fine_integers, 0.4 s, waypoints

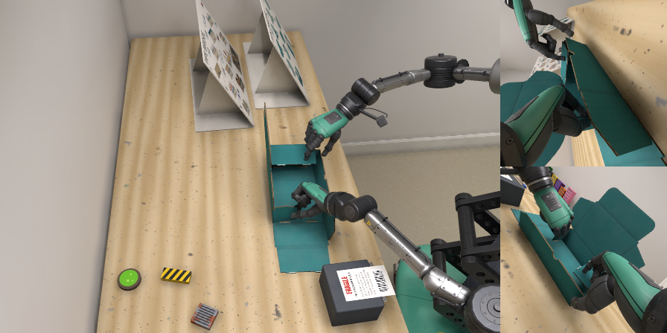R 615 -26 74, 22 19 -96, 67 68 29, 37, tips 15 11 125, 15 82 126, 6 44 73, -9 40 66, -21 39 59. L 644 166 39, 65 17 -74, -31 95 -6, 0, tips 16 -37 124, 17 -49 125, 6 -45 62, -10 -43 56, -22 -41 51. Base. Camera 607 917 1001, 14 -67 -73, -97 -23 2
61541,-2584,7400,11379,27554,3913,3694,1510,1075,12475,1528,8188,12624,590,4351,7350,-949,4037,6554,-2102,3923,5871,64415,16614,3892,-4092,23717,727,0,1561,-3729,12431,1690,-4942,12504,614,-4493,6238,-996,-4298,5563,-2178,-4129,5125,0,0,0

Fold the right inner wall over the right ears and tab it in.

61150,-2822,7275,11389,27566,3896,4894,1517,541,12449,1529,9345,12422,614,4355,7414,-952,4042,6570,-2129,3925,5937,64485,16746,3489,-4113,23789,766,0,2173,-5573,11774,2075,-3030,11620,614,-4496,6230,-1009,-4328,5536,-2113,-4051,5139,-9,3,-3
